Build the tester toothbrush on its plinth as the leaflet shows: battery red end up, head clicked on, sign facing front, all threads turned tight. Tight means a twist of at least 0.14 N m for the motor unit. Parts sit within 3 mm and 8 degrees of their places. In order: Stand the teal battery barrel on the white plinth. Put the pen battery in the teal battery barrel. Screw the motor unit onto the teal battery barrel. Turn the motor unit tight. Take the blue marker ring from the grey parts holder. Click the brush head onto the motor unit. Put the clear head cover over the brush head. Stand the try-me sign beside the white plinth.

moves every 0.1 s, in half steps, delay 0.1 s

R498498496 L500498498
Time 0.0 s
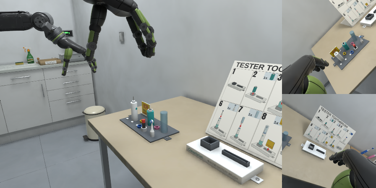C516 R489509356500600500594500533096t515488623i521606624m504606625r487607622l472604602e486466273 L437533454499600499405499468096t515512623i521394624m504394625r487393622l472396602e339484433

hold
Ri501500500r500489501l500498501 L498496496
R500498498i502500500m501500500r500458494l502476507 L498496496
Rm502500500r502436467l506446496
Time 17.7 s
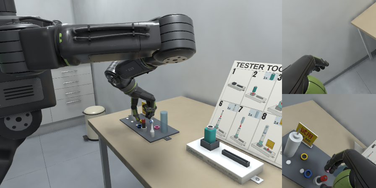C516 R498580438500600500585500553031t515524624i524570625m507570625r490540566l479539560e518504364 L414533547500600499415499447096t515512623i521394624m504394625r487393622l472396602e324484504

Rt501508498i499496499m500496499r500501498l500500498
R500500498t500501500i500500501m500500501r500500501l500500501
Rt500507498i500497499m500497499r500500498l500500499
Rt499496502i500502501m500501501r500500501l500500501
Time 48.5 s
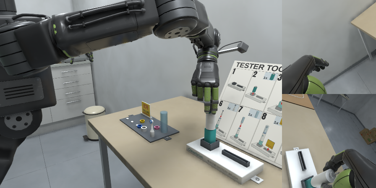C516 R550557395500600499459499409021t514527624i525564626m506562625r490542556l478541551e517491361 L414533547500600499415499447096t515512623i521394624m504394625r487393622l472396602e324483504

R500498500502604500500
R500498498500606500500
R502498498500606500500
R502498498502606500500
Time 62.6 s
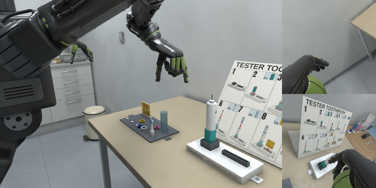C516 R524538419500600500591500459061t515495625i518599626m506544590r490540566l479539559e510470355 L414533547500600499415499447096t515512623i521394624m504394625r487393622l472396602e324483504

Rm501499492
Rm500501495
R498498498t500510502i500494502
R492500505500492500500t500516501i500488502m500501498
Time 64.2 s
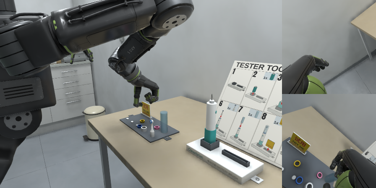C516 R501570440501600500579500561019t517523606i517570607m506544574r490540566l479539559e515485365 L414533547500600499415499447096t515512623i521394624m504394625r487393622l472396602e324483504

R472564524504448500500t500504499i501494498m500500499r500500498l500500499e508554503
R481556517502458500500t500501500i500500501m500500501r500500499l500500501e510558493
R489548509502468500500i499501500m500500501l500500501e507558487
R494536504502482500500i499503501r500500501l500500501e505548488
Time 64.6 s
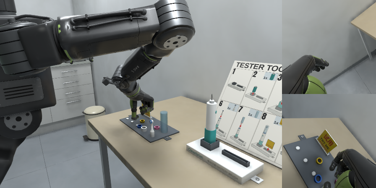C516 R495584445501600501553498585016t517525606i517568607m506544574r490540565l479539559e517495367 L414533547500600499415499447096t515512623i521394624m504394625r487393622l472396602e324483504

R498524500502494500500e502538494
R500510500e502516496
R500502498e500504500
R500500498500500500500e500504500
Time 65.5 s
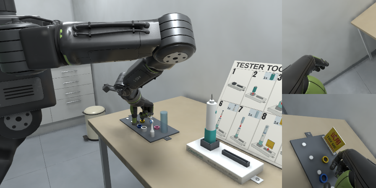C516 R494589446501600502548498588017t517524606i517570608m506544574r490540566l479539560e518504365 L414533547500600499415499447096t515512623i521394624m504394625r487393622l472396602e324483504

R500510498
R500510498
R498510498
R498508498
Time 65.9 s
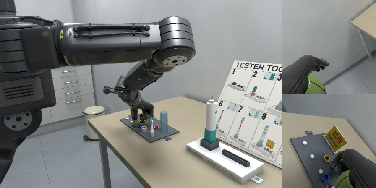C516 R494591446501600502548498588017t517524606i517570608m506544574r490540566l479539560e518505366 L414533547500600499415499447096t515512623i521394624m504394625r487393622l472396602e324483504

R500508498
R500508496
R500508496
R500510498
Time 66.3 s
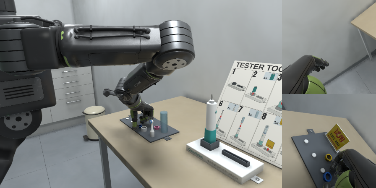C516 R494593446501600502548498588017t517524606i517570608m506544574r490540566l479539560e518507366 L414533547500600499415499447096t515512623i521394624m504394625r487393622l472396602e324483504

R500510498
R500508498e500518494
R500498498e500498502
Re500494504
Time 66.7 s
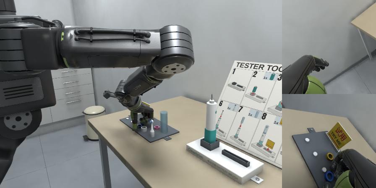C516 R494595446501600502548498588017t517524606i517570607m506544574r490540566l479539560e518510366 L414533547500600499415499447096t515512623i521394624m504394625r487393622l472396602e324483504

hold
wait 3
R500500496t500502500i500498500
R500500496500498500500t501505500i501495500
hold
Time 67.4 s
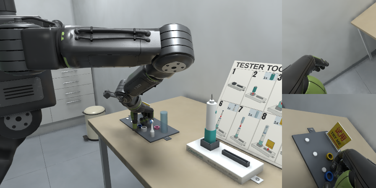C516 R494595446501600502548498588017t517524606i517569608m506544574r490540566l479539560e518509366 L414533547500600499415499447096t515512623i521394624m504394625r487393622l472396602e324483504

Ri501495500
Ri500495500
Rt500501500i500495500
Rt499497500i500495500
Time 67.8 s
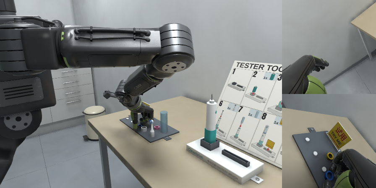C516 R494595446501600502547498588010t517529606i518563608m506544574r490540566l479539560e518509366 L414533547500600499415499447096t515512623i521394624m504394625r487393622l472396602e324483504

Rt500500499i500499499m500500499l500500499
Rt500503498i500498498m500500497r500500498l500500498
Rt501507498i501497498r500500497l501500497
Rm500500497
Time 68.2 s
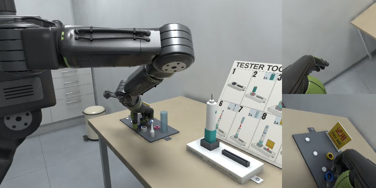C516 R494595446501600502547498588009t517528606i518561607m506544573r490540566l478539559e518509366 L414533547500600499415499447096t515512623i521394624m504394625r487393622l472396602e324483504

R500496498t501505499i501494498m500500497r500500497l501501497
R500482498500502500500m500500497r500500497
R500464498m500500497l500500498
R502446498502504500500t500504498i501493497m500500497r500500497l500500498
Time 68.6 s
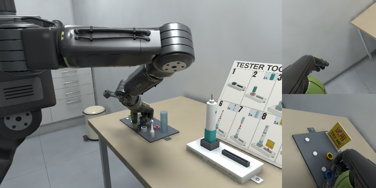C516 R494594446501600502548498588007t518531606i518562608m506544569r490540562l479540556e518508366 L414533547500600499415499447096t515512623i521394624m504394625r487393622l472396602e324483504

R504432494502506500500
R522422476500508500500t499504498m500500497r500501497l500501498
R543420457500510500500e494430440
R556426446500510500500m500500497r500501498l500501498e488436423
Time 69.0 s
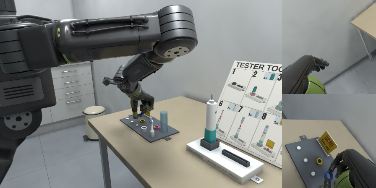C516 R497580444501600502552497586007t518531606i518562608m506544566r490540559l479540554e518498361 L414533547500600499415499447096t515512623i521394624m504394625r487393622l472396602e324483504

R562434441500510500500e484450413
R564438439498510502500e478462413
R566442437498510502500m500501499r499501499l500501499e475486408
R568444437500510500500e471498410
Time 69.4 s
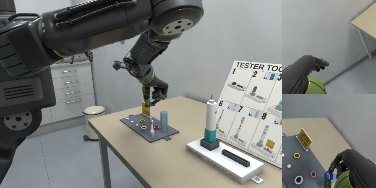C516 R510565432501600502558498581007t518531606i518562608m506544563r490541557l478541552e514487342 L414532547500600499415499447096t515512623i521394624m504394625r487393622l472396602e324483504

R569446435500510500500e468496420
R569448435500508500500r500502499e465492428
R570448437500508500500e467504434
R569450435498510500500e472522442
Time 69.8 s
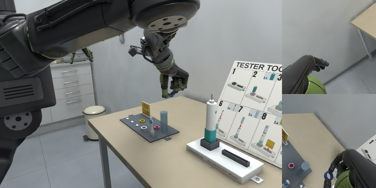C516 R526553418501600502564498577007t518531606i518562608m506545563r490542556l478542551e507486323 L414533547500600499415499447096t515512623i521394624m504394625r487393622l472396602e324483504

R569454433498510500500e474522452
R568464437500510500500e477512464
R564470443500508498500e482508473
R553484450500506498500e487508481
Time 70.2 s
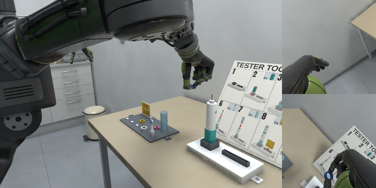C516 R541544404501600501570498572007t518531606i518562608m506545563r490543556l478542551e501490312 L414532547500600499415499447096t515512623i521394624m504394625r487393622l472396602e324483504

R541496461500506500500
R526510474
R513518487
hold
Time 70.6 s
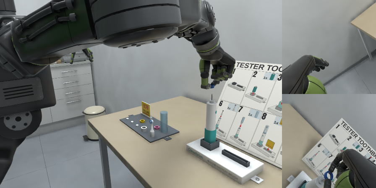C516 R551543395501600501573498569007t518531606i518562608m506545563r490543556l478542551e499492309 L414532547500600499415499447096t515512623i521394624m504394625r487393622l472396602e324483504

R500502498
hold
hold
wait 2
R500498502
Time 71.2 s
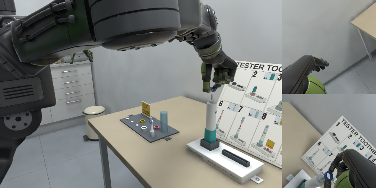C516 R552545395502600501573498569007t518531606i518562608m506545563r490543556l478542551e499492309 L414532547500600499415499447096t515512623i521394624m504394625r487393622l472396602e324483504

hold
hold
hold
R498502498
R500506496502500502500
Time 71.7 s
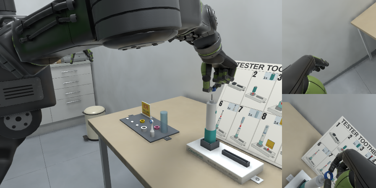C516 R552545395502600501573498569007t518531606i518562608m506545563r490543556l478542551e499492309 L414532547500600499415499447096t515512623i521394624m504394625r487393622l472396602e324483504

R500508496
R500510498502500502500
R500510500
R500510500
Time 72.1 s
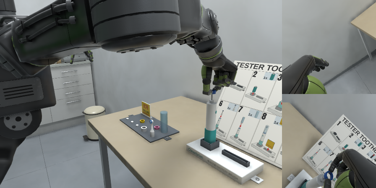C516 R552547395500600502573498569007t518531606i518562608m506545563r490543556l478542551e499493309 L414532547500600499415499447096t515512623i521394624m504394625r487393622l472396602e324483504

R498508500
R498508498
R500510498
R500510498
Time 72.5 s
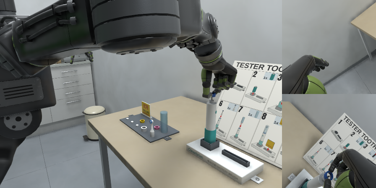C516 R552549395500600502573498569007t518531606i518562608m506545563r490543556l478542551e499493309 L414532547500600499415499447096t515512623i521394624m504394625r487393622l472396602e324483504

R500508500
R500508500
R500510500
R498510498
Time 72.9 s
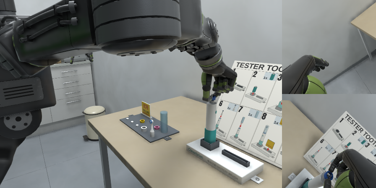C516 R552551395500600502573498569007t518531606i518562608m506545563r490543556l478542551e499494309 L414532547500600499415499447096t515512623i521394624m504394625r487393622l472396602e324483504

R498508498
R500498498
hold
hold
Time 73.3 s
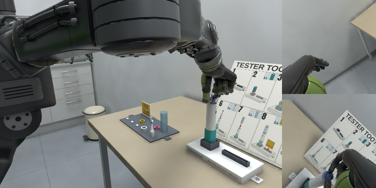C516 R552552395500600502573498569007t518531606i518562608m506545563r490543556l478542551e499494309 L414532547500600499415499447096t515512623i521394624m504394625r487393622l472396602e324483504

hold
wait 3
R498494498
R498492498
hold
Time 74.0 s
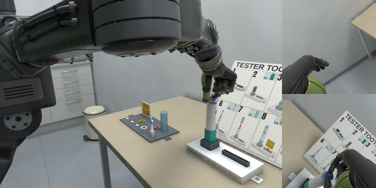C516 R552552395500600502573498569007t518531606i518562608m506545563r490543556l478542551e499494309 L414532547500600499415499447096t515512623i521394624m504394625r487393622l472396602e324483504

R500498498502500500500
R500502498
R500506498
R498508500
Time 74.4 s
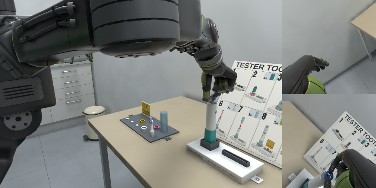C516 R552551395500600503573497569007t518531606i518562608m506545563r490543556l478542551e499494309 L414532547500600499415499447096t515512623i521394624m504394625r487393622l472396602e324483504

R498510500
R500510500
R500506498
R500502498
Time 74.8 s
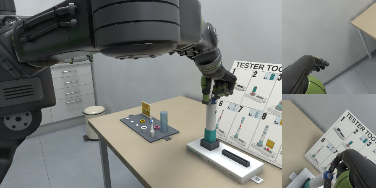C516 R551554395500600503573498569007t518531606i518562608m506545563r490543556l478542551e499495309 L414532547500600499415499447096t515512623i521394624m504394625r487393622l472396602e324483504

hold
hold
Rt500502499i501496498
Rt499500500i500499500
Rt500498500i500502500
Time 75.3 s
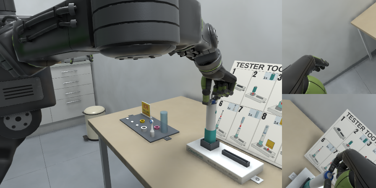C516 R551554395500600503573497569007t518531606i518562608m506545563r490543556l478542551e499495309 L414532547500600499415499447096t515512623i521394624m504394625r487393622l472396602e324483504

Rt500495500i500504500
Rt500492500i499508500m500499503r500499502l500499501
R500498500t500492501i499508500m500499506r500496504l501498505
R500486500t499493501i499504500m500500507r500499505l500499503
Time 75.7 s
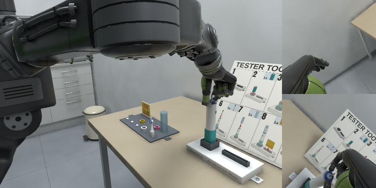C516 R551554395500600503573497569013t517527606i518566608m506544563r490543556l478542551e499495309 L414532547500600499415499447096t515512623i521394624m504394625r487393622l472396602e324483504

R498468500m500500506r500499503l501498506
R496452500500506500500t500501500m500500506r500501504
R488446505500512500500t500503500
R468456522498522500500r500501503l500500502
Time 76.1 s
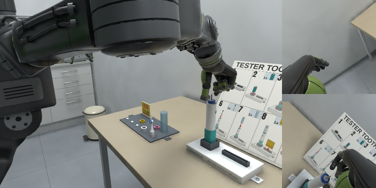C516 R551548395500600503574498567021t517521607i517570608m506544571r490541561l479539557e499494309 L414532547500600499415499447096t515512623i521394624m504394625r487393622l472396602e324483504

R444470536496532502500r500500502
R435478543496536500500e521462541
R435486545496536500500r500499501
R439490543498534500500r500499501
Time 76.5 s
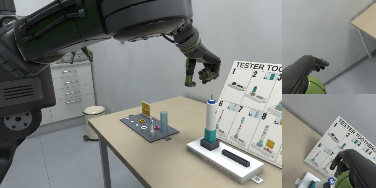C516 R541541402501600501587499550018t517524607i517570608m506544574r490541564l478539559e502488314 L414532547500600499415499447096t515512623i521394624m504394625r487393622l472396602e324483504

R444492536498532502500
R454496529498526502500
R462502523498520502500r500500501
R473508516498512500500
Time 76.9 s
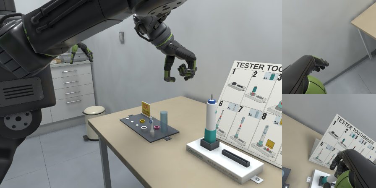C516 R529539411501600500596499528018t517524607i517570608m506544574r490540565l478539559e507481326 L414533547500600499415499447096t515512623i521394624m504394625r487393622l472396602e324483504

R483512509500504500500
R492510505
hold
hold
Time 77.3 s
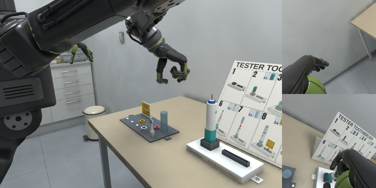C516 R525541414501600500597499523018t517524607i517570608m506544574r490540566l478539559e509479332 L414533547500600499415499447096t515512623i521394624m504394625r487393622l472396602e324483504

R500498496
hold
hold
hold
R500498496
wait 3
Rt500500501i500501502m500500501
Rt501495508i500508510m499501512
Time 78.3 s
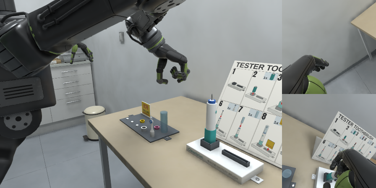C516 R525541413500600500597500523018t517524607i517570608m506544574r490540566l478539559e509479331 L414533547500600499415499447096t515512623i521394624m504394625r487393622l472396602e324483504

Rt502482516i501521517m498514535
Rt499472516i504530514m499537547
Rt500471509i506525506m501557538
Rt498480501i506511500m502545517
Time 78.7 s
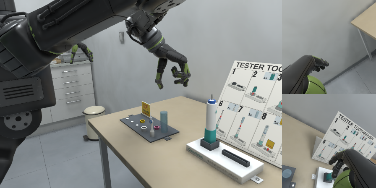C516 R525541413500600500597500523064t517502624i519598626m504565617r490540566l478539559e509479331 L414533547500600499415499447096t515512623i521394624m504394625r487393622l472396602e324483504

Rt498491498i504504499m501527502
Rt498496499m500512499
Rm500507500
hold
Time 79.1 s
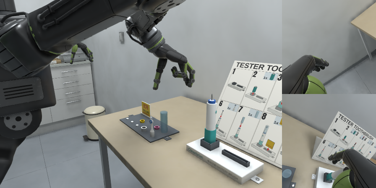C516 R525541413500600500597500523096t515488623i524605625m506604625r490540566l478539559e509479331 L414533547500600499415499447096t515512623i521394624m504394625r487393622l472396602e324483504

hold
hold
R492502503500508500500t500517502i500488501m500488500
R483506509500516500500
R473522516500524500500i500488500m500489500e512486557
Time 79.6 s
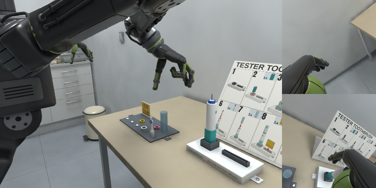C516 R523542414500600500598500519089t515496625i524598626m506600626r490540566l478539559e509479333 L414532547500600499415499447096t515512623i521394624m504394625r487393622l472396602e324483504

R467542520500532500500t500509500i500490500m500488500e518492577
R460560527500540500500t500509500i500489500m500488500e522506603
R456570529500544500500t500510500i500488500m500488500
R458570527500544500500t500509500i500489500m500488500
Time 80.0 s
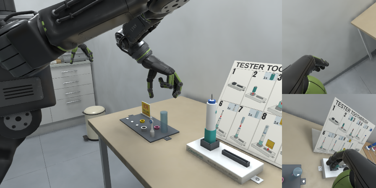C516 R515553420500600500600500493060t515510625i524584626m506585626r490540566l478539559e513478349 L414533547500600499415499447096t515512623i521394624m504394625r487393622l472396602e324483504

R464564523500542500500t500509500i500488500m500488500
R471556516500536500500t500508500i500488500m500488500
R479546510500528500500t500510500i500494500m500494500
R486532505500516500500t500504500i500495500m500494500
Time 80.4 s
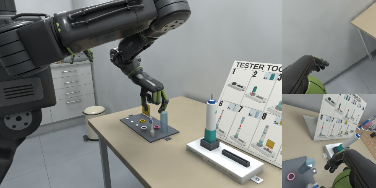C516 R508567425500600499593500464035t515520625i524570626m506571626r490540566l478539559e515486370 L414533547500600499415499447096t515512623i521394624m504394625r487393622l472396602e324483504

R492522503t500505500
R496512500t500503499i500497499m500497499
Rt500509498i499495499m500496499r500500498l501500499
Rt500502500i500499500m500499500r499500500l501500500
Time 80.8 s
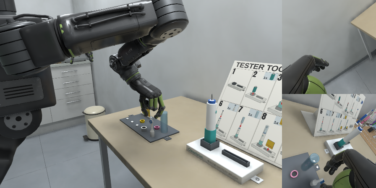C516 R506571426500600499592500460025t515526625i524566625m506566625r490540566l478539559e515490375 L414533547500600499415499447096t515512623i521394624m504394625r487393622l472396602e324483504

Ri500501500r500500501
Rr500500501l500500501
R500506496t500499500i500501500m500501500
R500518496
R500528498502498500500
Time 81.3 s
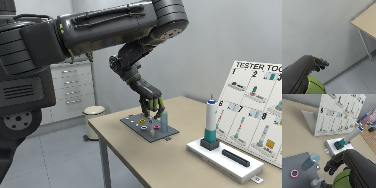C516 R506572425500600499592500460024t515527625i524566625m506566625r490540566l479539560e515491375 L414533547500600499415499447096t515512623i521394624m504394625r487393622l472396602e324483504

R500536498
R500540498500498500500
R500540498500498500500
R500538496
